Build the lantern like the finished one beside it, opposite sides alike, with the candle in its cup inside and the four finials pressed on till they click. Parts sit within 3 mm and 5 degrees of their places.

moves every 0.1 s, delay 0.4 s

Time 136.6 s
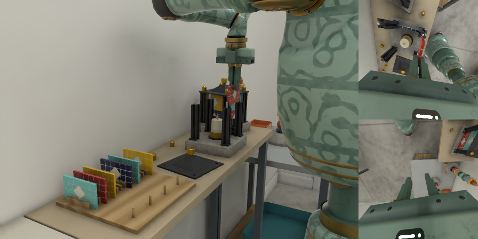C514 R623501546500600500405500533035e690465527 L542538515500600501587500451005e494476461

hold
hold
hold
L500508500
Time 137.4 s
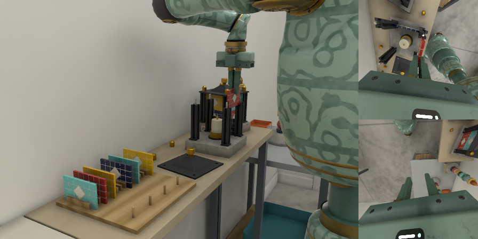C514 R623501546500600500405500533035e690465527 L542541515500600501587501451005e494478461

L501539499
L500533499
L500525499
L500517499
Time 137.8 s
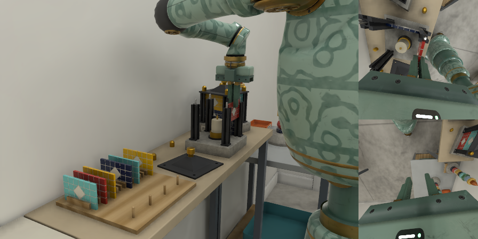C514 R623501546500600500405500533035e690465527 L542554515500600501587500451005e495484461

L500511499
L500505500
hold
hold
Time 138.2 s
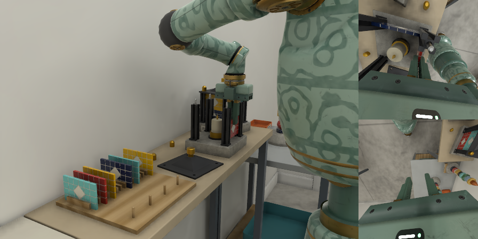C514 R623501546500600500405500533035e690465527 L542567515500600501587500451005e498494460

hold
L500499499500500500513
hold
hold
hold
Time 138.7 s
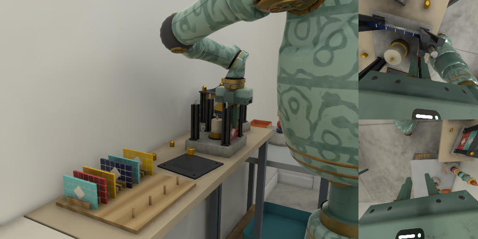C514 R623501546500600500405500533035e690465527 L542569515500600501587500451005e499495460

L500496500
L500489500
L500477500
L500466500
L499459498500501500500
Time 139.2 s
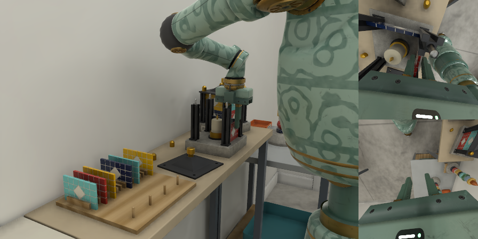C514 R623501546500600500405500533035e690465527 L542569515500600501587500451018e499495460

L496456496499502500500
L489458491499505500500
L482464483500508500500
L474474474500512500500
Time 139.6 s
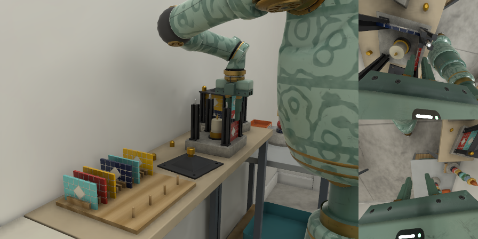C514 R623501546500600500405500533035e690465527 L542561516500600501587501451018e497490460

L466487467499516500500
L461499463499519500500
L460507462499519500500e468500458
L461511461499519500500
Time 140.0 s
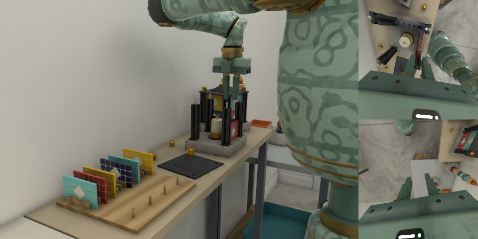C514 R623501546500600500405499533035e690465527 L538544512500600501583501445018e490479457

L461513461499519500500
L461513462500519500500
L461512462500518500500
L461512462500518500500
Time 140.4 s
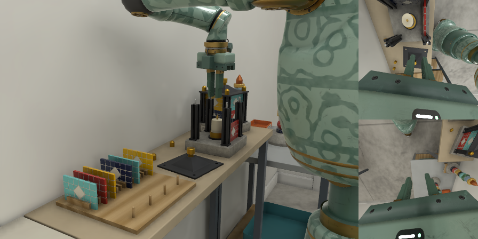C514 R623501546500600500405499533035e690465527 L523541497500600501567501426018e477475442

L461512462499518500500
L461512462499519500500
L461512463500519500500
L461512463500518500500
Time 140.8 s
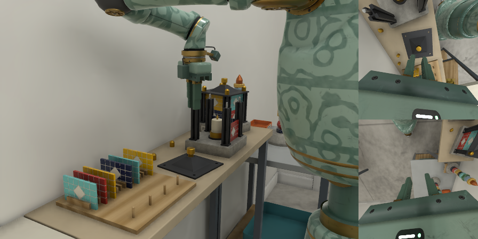C514 R623501546500600500405499533035e690465527 L507547481500600501545501411018e467475422

L461512463500518501500
L461512463500519501500
L461512463500519501500
L461512463500519500500
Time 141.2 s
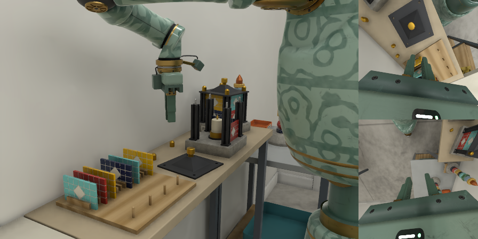C514 R623501546500600500405499533035e690465527 L490552466501600501519501402018e464474402

L462512462499518500500
L461512462499518501500
L461512463500519501500
L463512465500518501500
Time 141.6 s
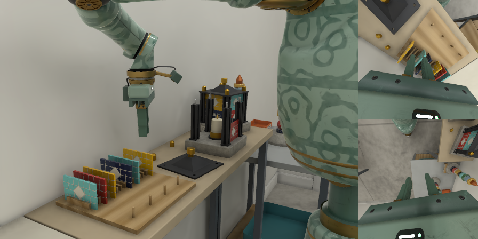C514 R623501546500600500405499533035e690465527 L474557450500600501492501400018e465475383

L468512469500516501500
L476511477500511501500
L488511488500506500500
L496508496
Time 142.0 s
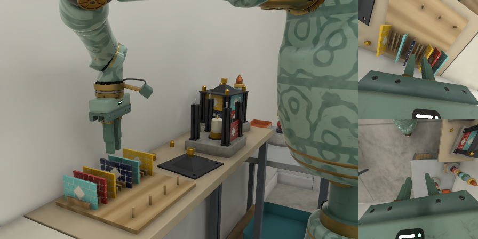C514 R623501546500600500405499533035e690465527 L458563434501600500466500406018e469476370

L499504500
hold
hold
hold
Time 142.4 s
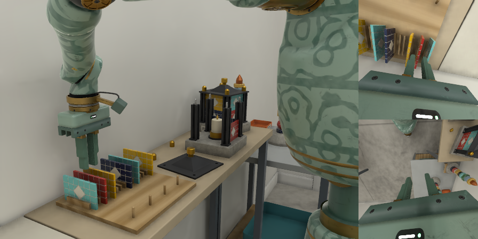C514 R623501546500600500405500533035e690465527 L448568424500600500451501413018e471476366

hold
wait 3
L501507500
L501514500500500501500
L501517499
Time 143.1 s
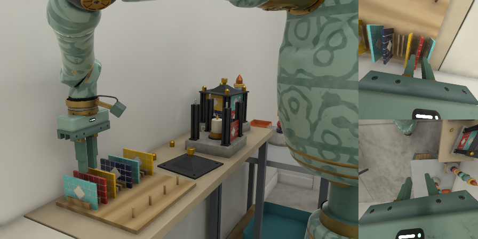C514 R623501546500600500405500533035e690465527 L448569424500600500451500413018e471476367

L500515499
L500509500
L501503500
hold
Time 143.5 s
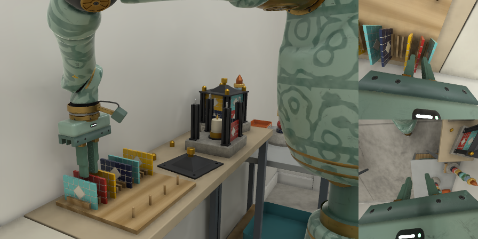C514 R623501546500600500405500533035e690465527 L448573424500600500451500413018e470477368

hold
L500499500500500500482
hold
hold
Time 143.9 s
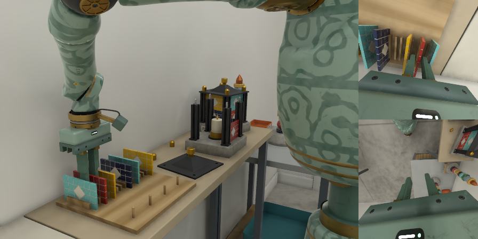C514 R623501546500600500405500533035e690465527 L448576424500600500451500413018e469478370

hold
L500498500
L500492500
L500483500
L501470501
L502461503500499500500
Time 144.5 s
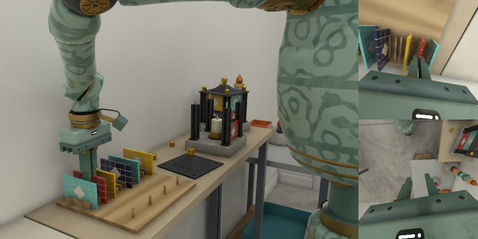C514 R623501546500600500405500533035e690465527 L448576424500600500451500413005e469478370

L506457509500496500500
L511459516499493499500
L518464526499489499500
L524471536500485500500
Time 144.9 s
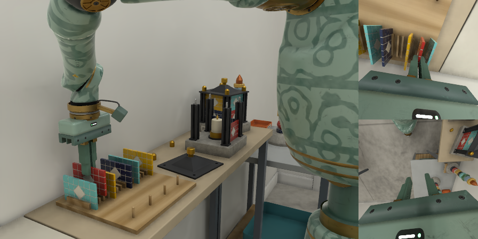C514 R623501546500600500405500533035e690465527 L448569425499600500451500413005e471476367

L528479542500482500500e487494529
L530485545500481500500e486492537
L531489545500481500500e487491542
L531490544500481499500e490494543
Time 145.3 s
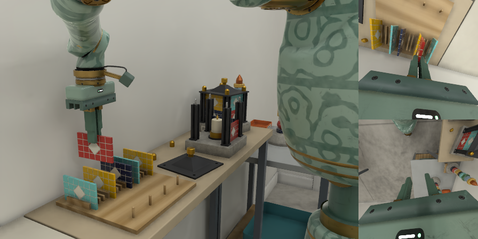C514 R623501546500600500405500533035e690465527 L452552431500600500459500409005e472474365

L531489545501480499500
L531489545501480500500
L531490544500481500500
L531490545500481500500
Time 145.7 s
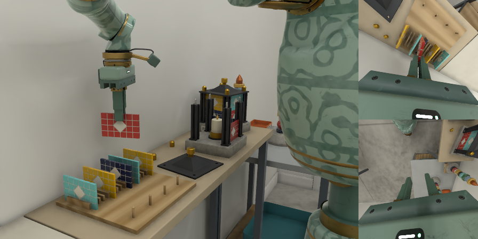C514 R623501546500600500405500533035e690465527 L464545449499600499485499401005e466472380

L530490545500480500500
L530489545501480500500
L531489545501480500500
L531489545501481500500
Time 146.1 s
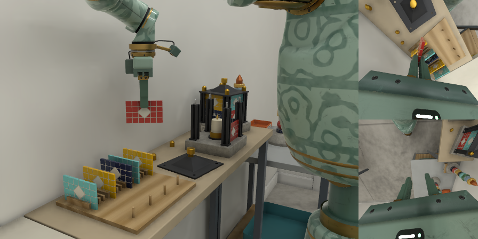C514 R623501546500600500405500533035e690465527 L477541468500600499513499401005e464470399

L531490545500481500500
L530490544500481500500
L530489544501480501500
L530489545501481501500
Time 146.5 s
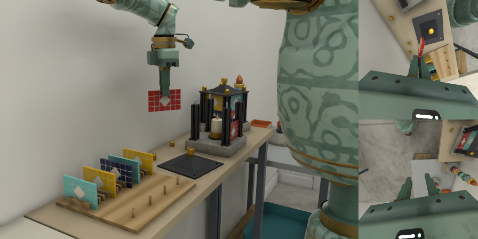C514 R623501546500600500405500533035e690465527 L490537487500600500541500409005e466470420

L530489545501481501500
L530491544501481500500
L526496539501483500500
L521504532501486501500
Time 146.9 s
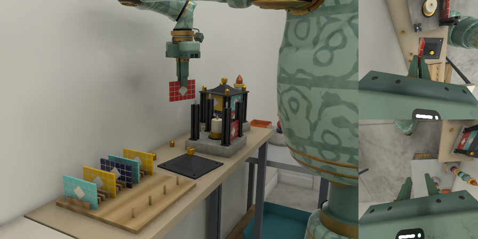C514 R623501546500600500405500533035e690465527 L502532506500600499565499424005e475469440

L512509519501492501500
L504510507501497500500
L499507501
hold
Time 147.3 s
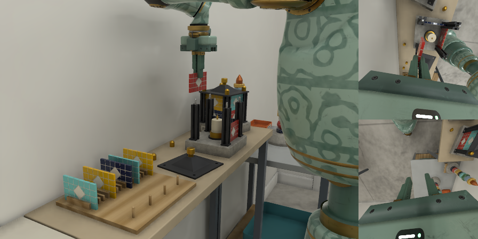C514 R623501546500600500405500533035e690465527 L515529524500600499583499444005e489469457

hold
hold
hold
hold
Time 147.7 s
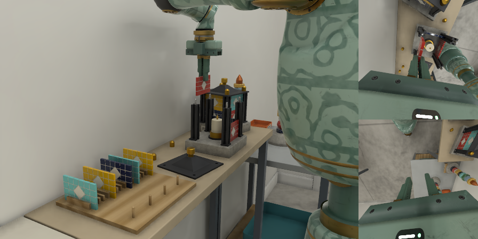C514 R623501546500600500405500533035e690465527 L518533529500600500587500450005e494472461

hold
L500500499
L501502499
L501504498
L501505498
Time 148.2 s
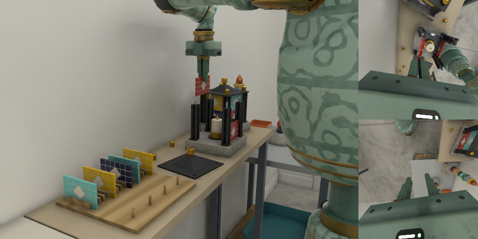C514 R623501546500600500405500533035e690465527 L518533529500600500587500450005e494472461

L501505499501500500500
L501505499
L501505499
L500505499
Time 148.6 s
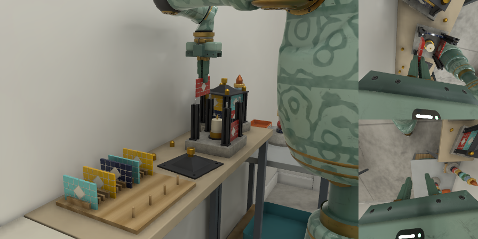C514 R623501546500600500405500533035e690465527 L518534529500600500587500450005e494473461

L500505499
L500504499
L500504500
L500505500
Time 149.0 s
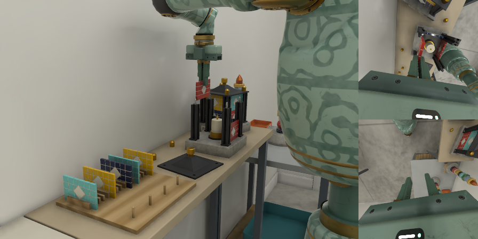C514 R623501546500600500405500533035e690465527 L518537529500600501587500450005e494474461

L500505499
L500505499
L500504499
hold
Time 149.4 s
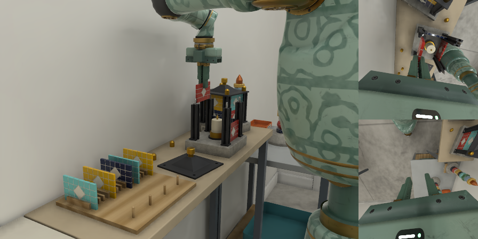C514 R623501546500600500405500533035e690465527 L518539529500600501587500450005e494475461

hold
hold
L500508500
L500518500
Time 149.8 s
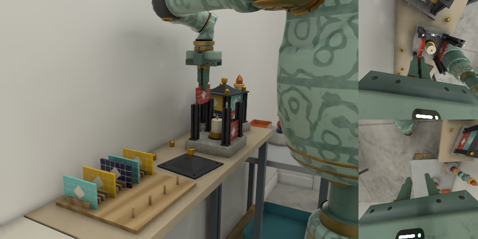C514 R623501546500600500405500533035e690465527 L518541529500600501587500450005e494477461

L501529499
L501536499
L501540499
L500539499
L500532499
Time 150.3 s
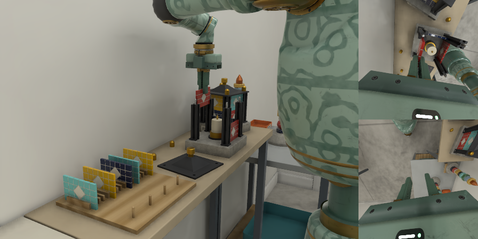C514 R623501546500600500405500533035e690465527 L518544529500600500587500450005e495479461

L500524499
L500517500
L501512500
hold
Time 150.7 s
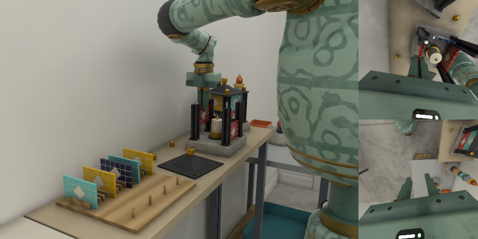C514 R623501546500600500405500533035e690465527 L518560529500600500587500450005e498488462

L500501499
hold
hold
L500499499500500500513
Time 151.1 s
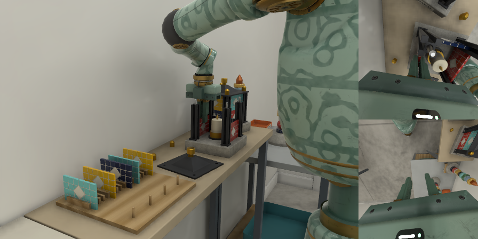C514 R623501546500600500405500533035e690465527 L518569529500600500587500450005e500493462

hold
hold
L500500500
L500499500
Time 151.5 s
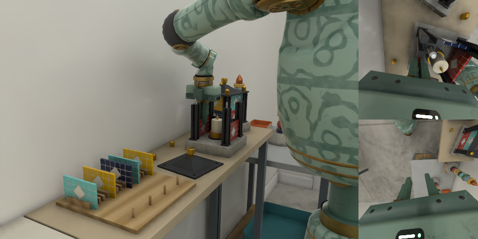C514 R623501546500600500405500533035e690465527 L518569529500600501587500450005e500493462

L500492500
L500482500
L500469500
L500459499
L497455496500502500500
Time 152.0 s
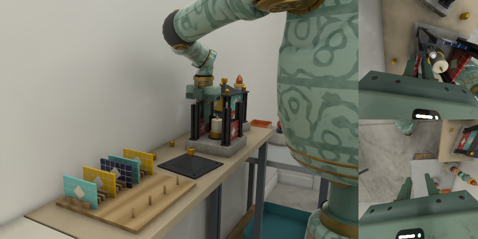C514 R623501546500600500405500533035e690465527 L518569529500600500587500450018e500493462

L494456491499504500500
L487463482499509500500
L481471473500514500500
L476485466500517500500
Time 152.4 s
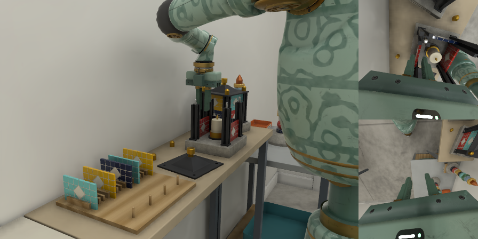C514 R623501546500600500405500533035e690465527 L518555529500600501587501450018e497486461

L475497463499519500500
L474506462499520499500e473501467
L474511462499520499500e474504463
L474514462499520500500
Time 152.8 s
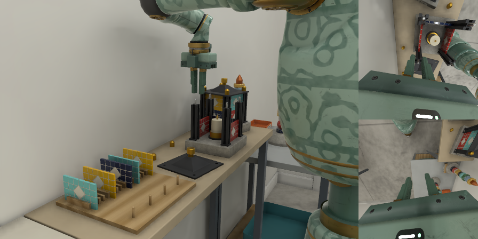C514 R623501546500600500405499533035e690465527 L512541520499600501578501437018e487476455

L474513462499520500500
L474513462500520500500
L474513463500519500500
L474513462500519500500
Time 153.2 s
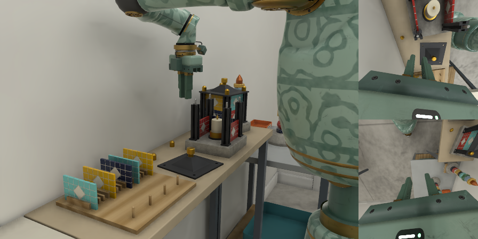C514 R623501546500600500405499533035e690465527 L502544505500600501557501418018e476475441

L474512462499520500500
L474512463499520500500
L474512463500519500500
L474513462500519500500
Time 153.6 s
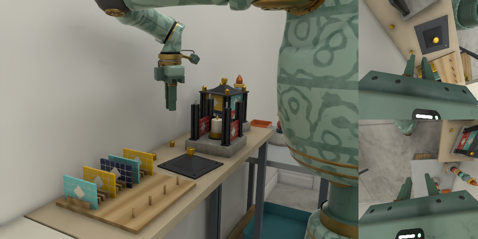C514 R623501546500600500405499533035e690465527 L491550489500600501532501405018e468475425

L474513463500520500500
L474513463500520500500
L474513463500520500500
L474512462500520500500
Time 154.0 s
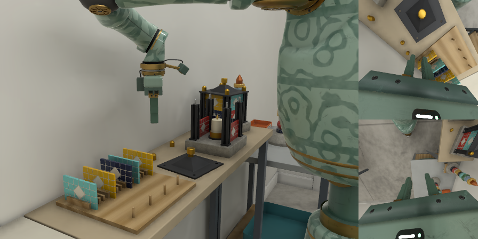C514 R623501546500600500405499533035e690465527 L480555474500600501504501400018e464475409

L475512463500519500500
L477512466499517500500
L480513472499515501500
L487512482500510501500
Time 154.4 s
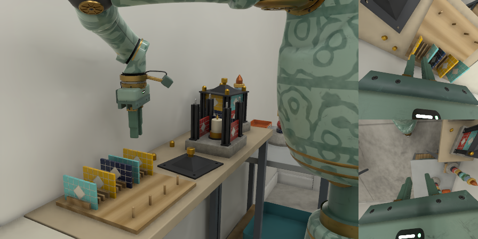C514 R623501546500600500405499533035e690465527 L469561458500600501474501403018e464476393

L494511491
L498507497500501500500
hold
hold
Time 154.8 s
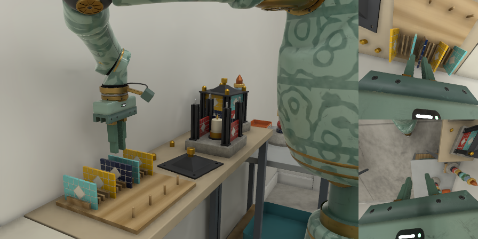C514 R623501546500600500405499533035e690465527 L460566445500600500452500412018e466476382

hold
hold
hold
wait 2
L500507500
